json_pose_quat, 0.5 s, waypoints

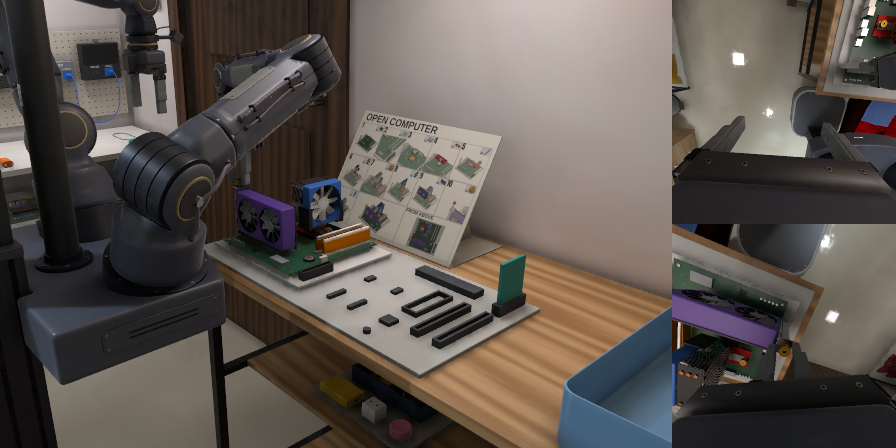R 418 152 921, 0 0 -100, -41 91 0, 23. L 315 348 1073, 0 0 -100, 0 -100 0, 110. Base. Camera -345 -1014 1315, 63 70 -34, 74 -67 0
{"right": {"position": [0.418, 0.152, 0.921], "rotation": [0.000, -0.210, 0.978, -0.002], "gripper": 0.023}, "left": {"position": [0.315, 0.348, 1.073], "rotation": [0.000, 1.000, 0.000, -0.001], "gripper": 0.110}, "base": [0.000, 0.000, 0.000]}

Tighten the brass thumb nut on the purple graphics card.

{"right": {"position": [0.417, 0.152, 0.920], "rotation": [-0.001, -0.066, 0.998, -0.001], "gripper": 0.000}, "left": {"rotation": [0.000, 1.000, 0.000, 0.000]}}
